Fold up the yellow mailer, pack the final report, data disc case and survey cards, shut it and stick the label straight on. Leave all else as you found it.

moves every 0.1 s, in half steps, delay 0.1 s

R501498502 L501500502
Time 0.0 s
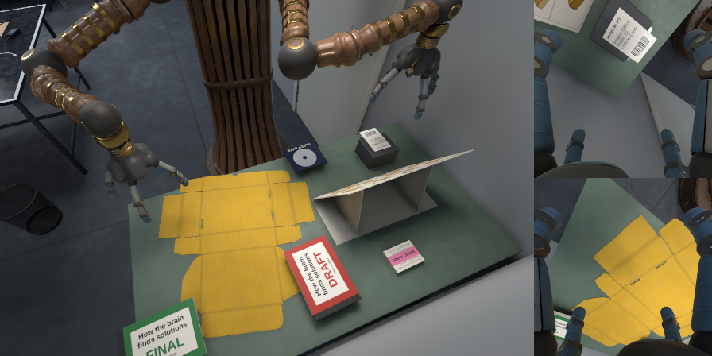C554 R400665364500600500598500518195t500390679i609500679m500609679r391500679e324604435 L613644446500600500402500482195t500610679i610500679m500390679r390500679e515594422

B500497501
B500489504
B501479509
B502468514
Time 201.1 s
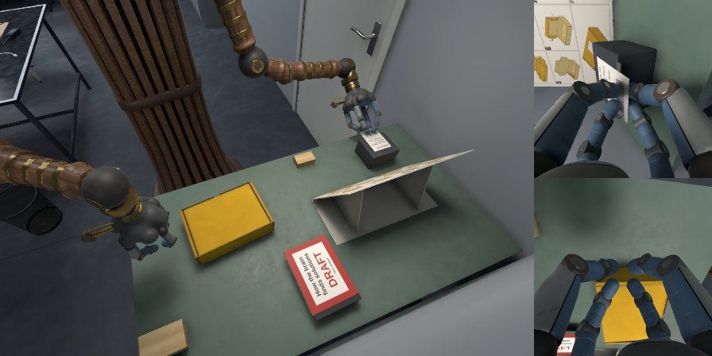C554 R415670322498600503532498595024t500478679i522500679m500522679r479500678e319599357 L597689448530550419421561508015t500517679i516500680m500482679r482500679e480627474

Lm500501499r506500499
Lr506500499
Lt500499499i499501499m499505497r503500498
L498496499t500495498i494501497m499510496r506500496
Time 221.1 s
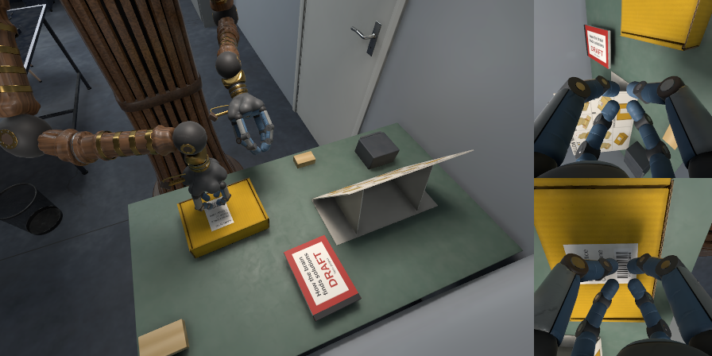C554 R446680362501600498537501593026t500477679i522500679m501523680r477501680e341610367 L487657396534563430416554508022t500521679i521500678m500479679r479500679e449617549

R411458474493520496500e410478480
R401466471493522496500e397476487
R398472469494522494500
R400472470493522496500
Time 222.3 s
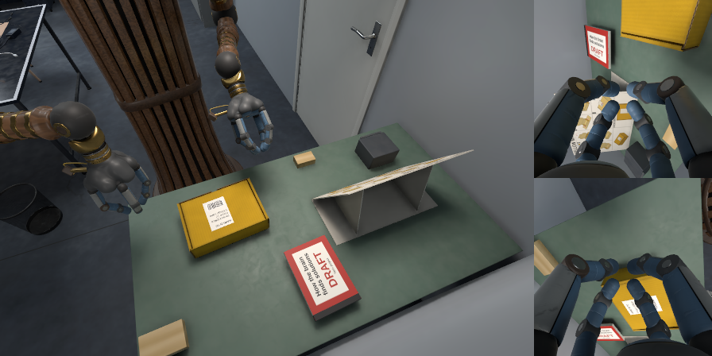C554 R394660345509598481573507569024t500478679i522500678m500522679r478500679e286602378 L487656396535563430416554508022t500521679i521500678m500479679r479500679e449617549

hold
hold
hold
hold
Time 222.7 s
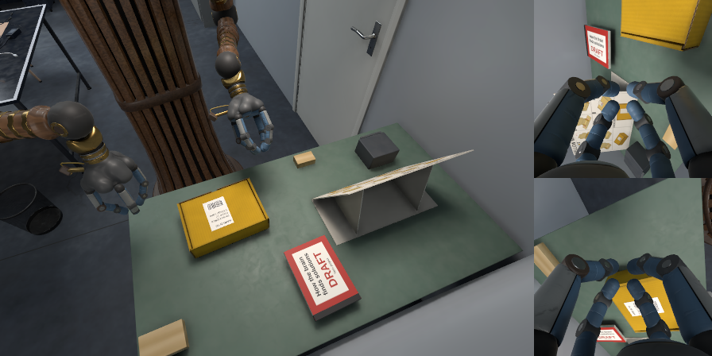C554 R393660345508598481573507568024t500478679i522500678m500522679r478500679e286601377 L487657396535563430416554508022t500521679i521500678m500479679r479500679e449617549

hold
hold
hold
hold
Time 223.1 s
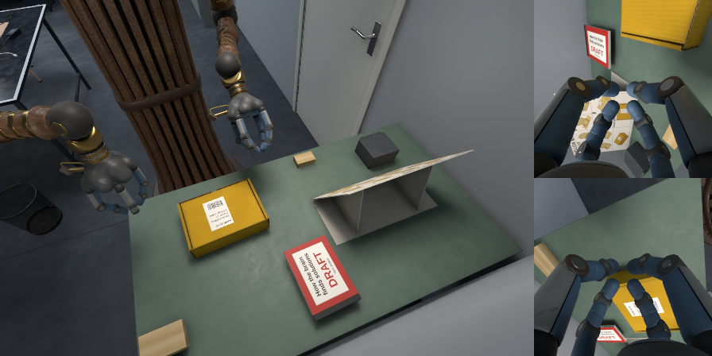C554 R393660345508598481573507568024t500478679i522500678m500522679r478500679e286601377 L487656396535563430416554508022t500521679i521500678m500479679r479500679e449617549

hold
hold
hold
hold
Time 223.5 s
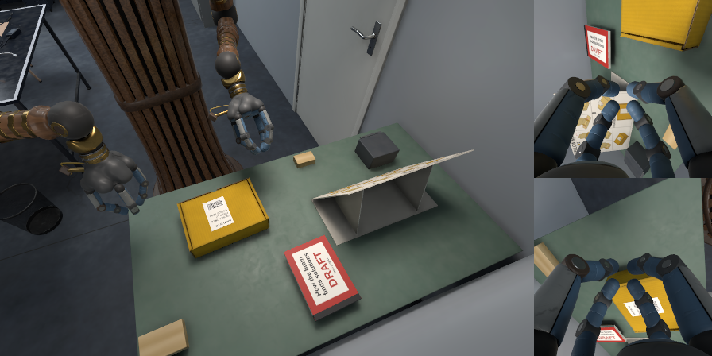C554 R393660345508598481573507568024t500478679i522500678m500522679r478500679e286601377 L487657396535563430416554508022t500521679i521500678m500479679r479500679e449617549

done
